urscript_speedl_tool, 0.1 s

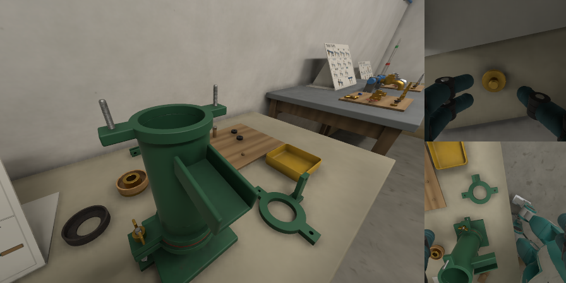R 197 -76 164, -1 100 0, 48 1 -88, 126, tips 0 -75 146, 12 74 147, -12 74 147. L -561 248 210, 0 100 0, -93 0 -37, 46, tips 0 32 146, 12 -31 146, -12 -31 146. Base. Head 0 30. Camera 309, 0 50 87, 100 0 0

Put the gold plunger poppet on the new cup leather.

speedl(in_tool([0.000, 0.000, 0.000, 0.00, 0.00, 0.00]), a=5) # right
rq_move(0) # right
set_thumb([0.000, 0.000, 0.000]) # right
set_index([0.000, 0.000, 0.000]) # right
set_middle([0.000, 0.000, 0.000]) # right
speedl(in_tool([-0.009, -0.001, 0.064, 0.00, 0.00, 0.00]), a=5) # left
rq_move(162) # left
set_thumb([0.000, 0.000, 0.000]) # left
set_index([0.000, 0.000, 0.000]) # left
set_middle([0.000, 0.000, 0.000]) # left
set_base([0.000, 0.000, 0.00])
set_head([0.00, 0.00])
